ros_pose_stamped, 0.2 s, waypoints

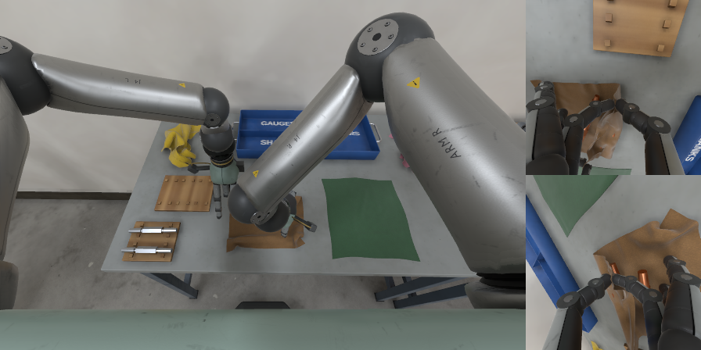R 438 -75 64, 48 -26 -84, -74 39 -54, 0, tips 0 -11 144, 23 78 145, 0 5 144, -23 77 145. L 496 104 74, -1 0 -100, 100 0 -1, 0, tips 0 12 144, 23 -88 140, 0 -5 144, -23 -78 145. Base. Head 0 54. Camera 129 1 669, 58 0 -81, 0 -100 0
right_pose: {position: {x: 0.4382, y: -0.0745, z: 0.0636}, orientation: {x: -0.494, y: 0.822, z: -0.244, w: 0.143}}
right_gripper: {position: 0.0000}
right_thumb: {thumb_x: 0.0000, thumb_y: -0.0107, thumb_z: 0.1437}
right_index: {index_x: 0.0230, index_y: 0.0782, index_z: 0.1452}
right_middle: {middle_x: 0.0000, middle_y: 0.0052, middle_z: 0.1439}
right_ring: {ring_x: -0.0230, ring_y: 0.0774, ring_z: 0.1447}
left_pose: {position: {x: 0.4963, y: 0.1038, z: 0.0741}, orientation: {x: -0.708, y: -0.706, z: 0.003, w: 0.001}}
left_gripper: {position: 0.0000}
left_thumb: {thumb_x: 0.0000, thumb_y: 0.0120, thumb_z: 0.1440}
left_index: {index_x: 0.0230, index_y: -0.0884, index_z: 0.1405}
left_middle: {middle_x: 0.0000, middle_y: -0.0054, middle_z: 0.1437}
left_ring: {ring_x: -0.0230, ring_y: -0.0777, ring_z: 0.1450}
base: {forward: 0.0000, left: 0.0000, turn_left: 0.000}
head: {pan: -0.001, tilt: 0.949}

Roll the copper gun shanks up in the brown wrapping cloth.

right_pose: {position: {x: 0.4403, y: -0.0749, z: 0.0629}, orientation: {x: -0.494, y: 0.822, z: -0.244, w: 0.143}}
right_thumb: {thumb_x: 0.0000, thumb_y: 0.0002, thumb_z: 0.1383}
right_index: {index_x: 0.0230, index_y: 0.0779, index_z: 0.1454}
right_middle: {middle_x: 0.0000, middle_y: -0.0104, middle_z: 0.1357}
right_ring: {ring_x: -0.0230, ring_y: 0.0775, ring_z: 0.1447}
left_pose: {position: {x: 0.4974, y: 0.1054, z: 0.0743}, orientation: {x: -0.708, y: -0.706, z: 0.003, w: 0.001}}
left_thumb: {thumb_x: 0.0000, thumb_y: -0.0005, thumb_z: 0.1385}
left_index: {index_x: 0.0230, index_y: -0.0890, index_z: 0.1403}
left_middle: {middle_x: 0.0000, middle_y: 0.0098, middle_z: 0.1364}
base: {forward: 0.0001, left: 0.0000, turn_left: 0.000}
head: {pan: -0.003, tilt: 0.949}
